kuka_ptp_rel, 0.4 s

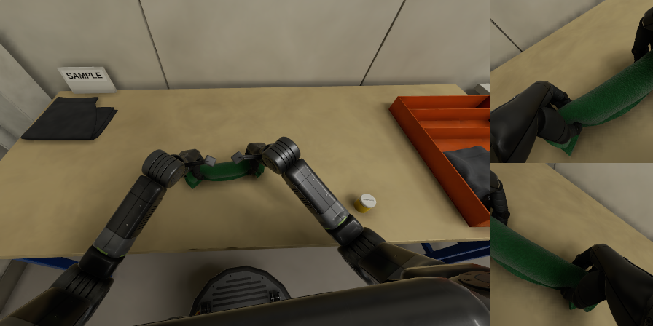R joints 21 16 -31 110 12 -80 36, 469 -86 21, 1 17 -98, 100 5 2, 17, tips 15 30 124, 21 61 126, 4 61 125, -13 56 121, -28 57 109. L joints 23 19 -35 110 13 -79 42, 468 81 21, 1 -18 -98, -100 5 -2, 13, tips 16 -30 125, 21 -59 126, 4 -58 126, -12 -53 122, -28 -54 109. Torso joints 305. Base. Head -8 52. Camera 81 -10 587, 58 -9 -81, -14 -99 0

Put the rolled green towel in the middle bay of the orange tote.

R: PTP_REL {A1 2.87, A2 -0.55, A3 0.84, A4 2.56, A5 1.44, A6 -5.35, A7 0.00}
R: GRIP(14.6)
R: SET_thumb({thumb_x 0.6, thumb_y -1.0, thumb_z 0.3})
L: PTP_REL {A1 2.91, A2 -0.18, A3 1.16, A4 2.31, A5 2.47, A6 -4.84, A7 -0.70}
L: GRIP(0.0)
L: SET_thumb({thumb_x 0.5, thumb_y -1.3, thumb_z -0.7})
L: SET_middle({middle_x -0.1, middle_y 1.5, middle_z -0.4})
L: SET_ring({ring_x -0.2, ring_y 1.5, ring_z -0.4})
